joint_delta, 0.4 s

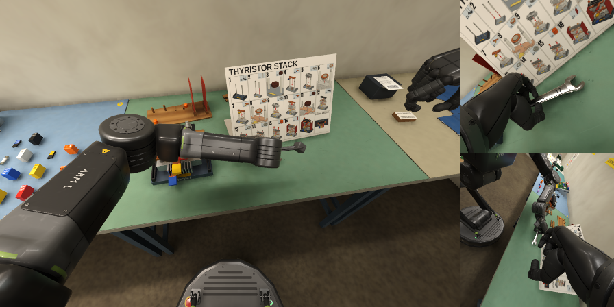R joints 140 70 -123 81 -41 96 104, 407 -404 317, 0 0 -100, 0 100 0, 17, tips 17 25 107, 17 69 108, 6 44 75, -10 40 66, -21 39 59. L joints 82 0 -102 85 36 -84 103, 504 -91 28, 9 0 -100, -99 -15 -9, 5, tips 18 -32 107, 18 -60 108, 7 -44 66, -10 -40 59, -21 -40 53. Torso joints 260. Base. Head 0 48. Camera 105 -3 562, 62 0 -79, 0 -100 0

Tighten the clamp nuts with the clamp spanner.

R500500500500500500500501t501499500i500500500m500500500r500500499l500500500 L510504512511510488493495t500498498i501505497m500499497r499498498l500499499 B500500500 E501500
